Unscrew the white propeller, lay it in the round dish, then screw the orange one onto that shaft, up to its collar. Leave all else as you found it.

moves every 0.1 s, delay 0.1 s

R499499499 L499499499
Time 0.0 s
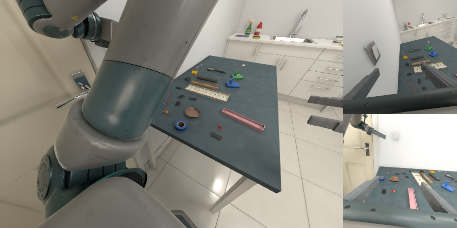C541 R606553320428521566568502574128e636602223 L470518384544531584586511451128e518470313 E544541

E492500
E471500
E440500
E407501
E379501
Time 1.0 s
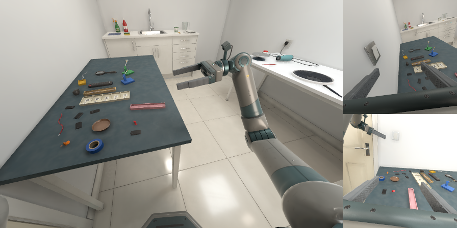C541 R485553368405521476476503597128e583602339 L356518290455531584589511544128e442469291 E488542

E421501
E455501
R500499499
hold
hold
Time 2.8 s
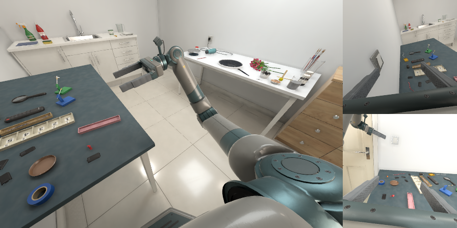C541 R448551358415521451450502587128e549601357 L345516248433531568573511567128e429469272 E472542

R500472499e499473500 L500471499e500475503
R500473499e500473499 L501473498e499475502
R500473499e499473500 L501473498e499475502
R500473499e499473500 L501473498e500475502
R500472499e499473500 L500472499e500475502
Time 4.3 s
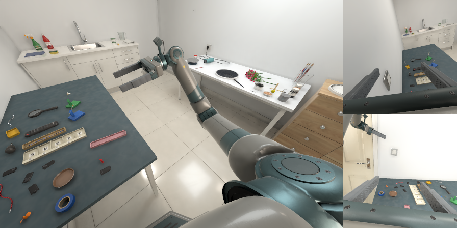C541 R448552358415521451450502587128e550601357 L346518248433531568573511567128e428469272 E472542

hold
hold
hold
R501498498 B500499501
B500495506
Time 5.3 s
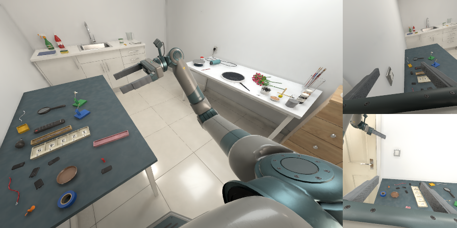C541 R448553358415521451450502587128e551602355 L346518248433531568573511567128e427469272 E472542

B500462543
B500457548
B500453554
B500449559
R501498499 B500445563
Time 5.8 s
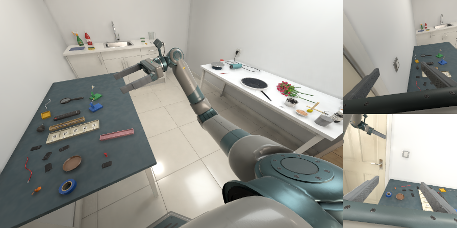C541 R448553358415521451450503587128e551602355 L346518248433531568573511567128e426469273 E472542

B500441567
B501438571
B501435574
B501433577
B502431579
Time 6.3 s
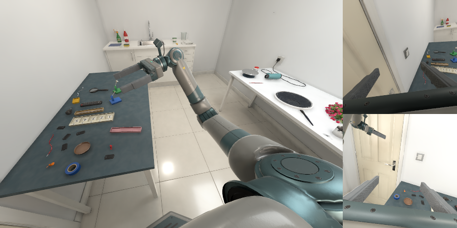C541 R448553358415521451450503587128e550602357 L345518248433531568573511567128e428469272 E472542

B502429581
B502427583
B502426584
B502426584
B502427584
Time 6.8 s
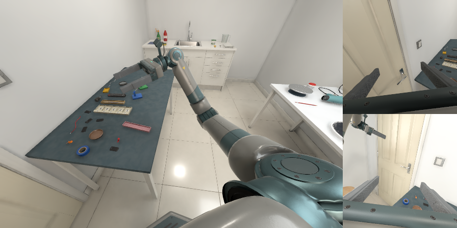C541 R448553358415521451450502587128e549602357 L345518248433531568573511567128e427469272 E472542

B502427584
B501428583
B501429581
B502431579
B502433577
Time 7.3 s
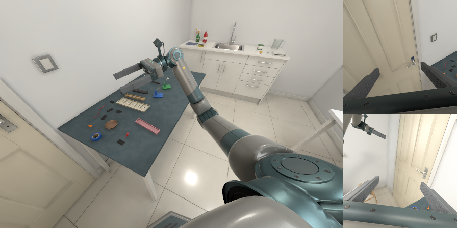C541 R447553358415521451450502587128e550602354 L345518248433530568573511567128e426469273 E472542

B501436574
B500439570
B500442566
B501446562
B501450558
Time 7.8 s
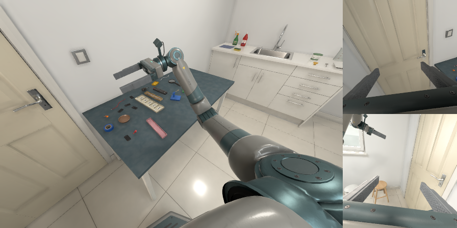C541 R448553358415521451450502587128e550602355 L345518248433530568573511567128e426469273 E472542

B500454553
B499458547
B499463542
B499469536
B499474530
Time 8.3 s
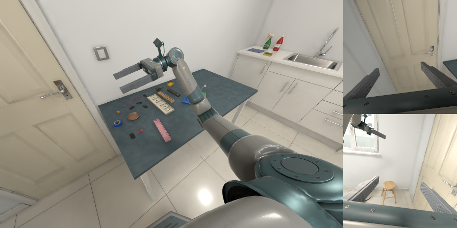C541 R448553358415521451450502587128e549602357 L346518248433530568573511567128e427469272 E472542

B500479524
B500485518
B500491511
B500495504
B501495501
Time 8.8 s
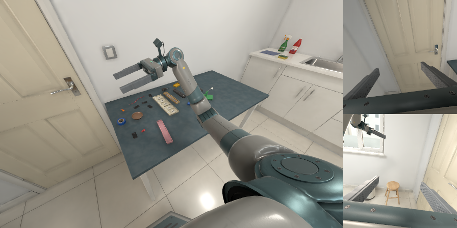C541 R448553358415521451450503587128e550602357 L345518248433531568573511567128e427469272 E472542

B502490500
B505481500
B508472499
B510465499
B512458500
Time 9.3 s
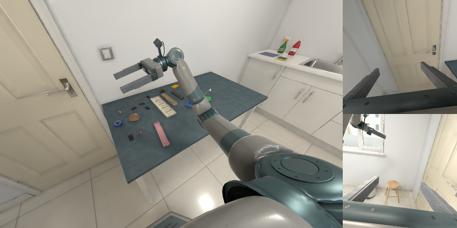C541 R448553358415521451450503587128e551602357 L346518248433531568573511567128e429469273 E472542

B514451500
B515446500
B516442500
B518438500
B519435499
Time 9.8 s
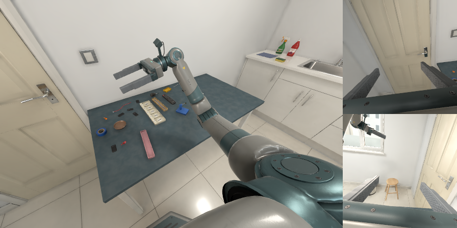C541 R448553358415521451450502587128e547602355 L346518248433531568573511567128e425469270 E472542

B519433499
B519433500
B519433500
B518435499
B517437499
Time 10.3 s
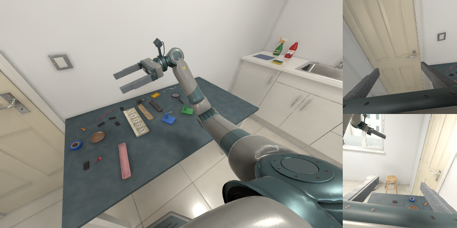C541 R448553358415521451450503587128e547602354 L346518248433531568573511567128e425469269 E472542

B516441500
B515446500
B514451500
B512457500
B510464500
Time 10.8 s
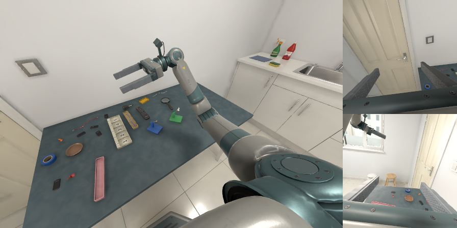C541 R448553357415521451450503587128e548602355 L345518248433531568573511567128e426469270 E472542

B508472499
B506480500
B504489500
R498499497
hold
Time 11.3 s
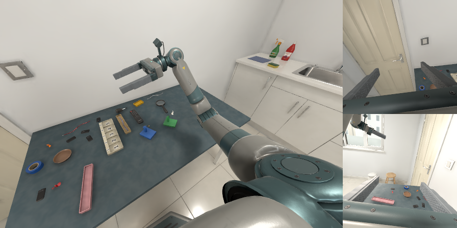C541 R447553357415521451450503587128e549602356 L345518248433531568573511567128e427469271 E472542

hold
hold
hold
hold
hold
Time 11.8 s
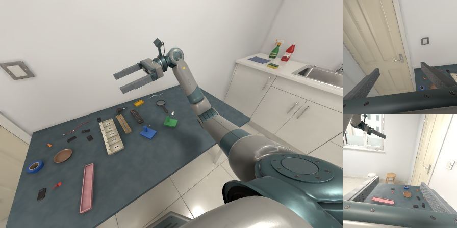C541 R448553358415521451450503587128e550602356 L346518248433531568573511567128e428469272 E472542

hold
R508506502496503495500
R517515508492507489500
R528525515488511482500
R535532519484515478486
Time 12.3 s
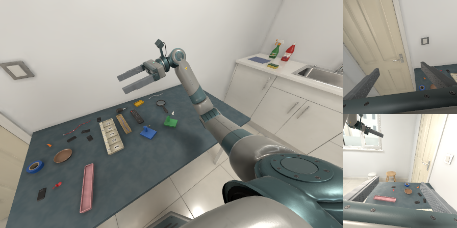C541 R452557360415526455457514589128e556602357 L346518248433531568573511567128e428469272 E472542

R543538523480519474500
R548543526478524472473
R552546528477527471500
R554548528476530472486e559490489
R555547529476532473500e556490486
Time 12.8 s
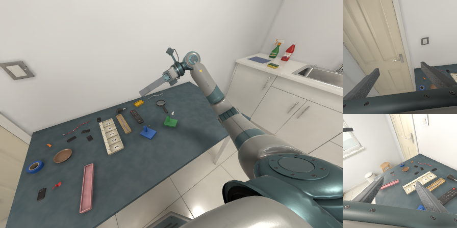C541 R471575371417548472501551586085e581598354 L346518248433531568573511567128e428469272 E472542

R555547529477534475485
R555547529478535477500
R555547529479537479486
R554547529480538481500
R552546528482539483485
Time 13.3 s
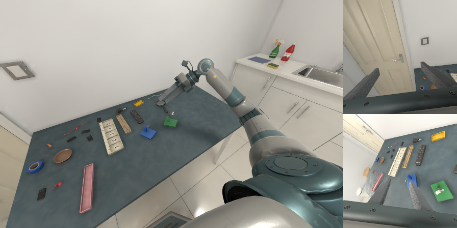C541 R497598385428570496561566545043e603594346 L345518248433531568573511567128e427469272 E472542

R547544526484538486500
R540541524486535488500
R530539520489531490500
R519537518491527492500
R506532513494521495500
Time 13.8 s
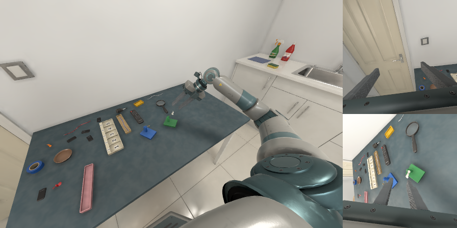C541 R510615395442580513581559499041e613592340 L345518248433531568573511567128e427469272 E472542

R497526508496515497500
R495516503
R496507501500504499500
hold
hold
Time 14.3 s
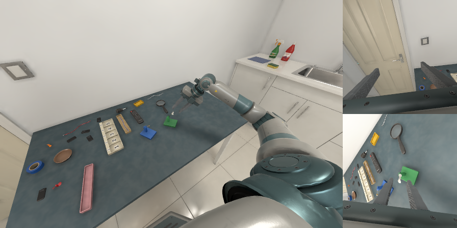C541 R509621397445582517581557489041e612595340 L345518248433531568573511567128e427469272 E472542

hold
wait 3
R499497497
hold
hold
hold
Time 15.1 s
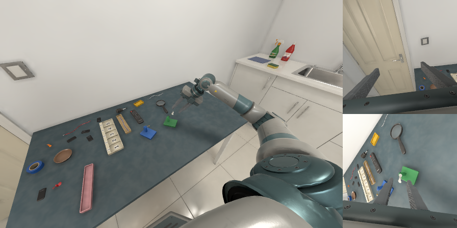C541 R509621397445582517581557489041e612595340 L345518248433531568573511567128e427469272 E472542

hold
R495506500501499499500
R491513502501498499500
R487518503501497500500
R487518503501498500500
R489516502
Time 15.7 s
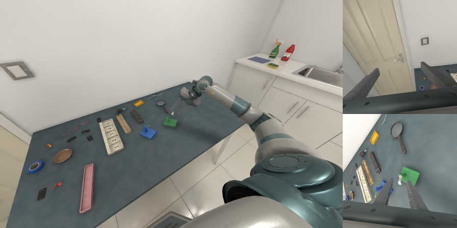C541 R506626398445582516582557492041e609598341 L345518248433531568573511567128e427469272 E472542

R491513501
R493509500
R495506500501500500466
hold
hold
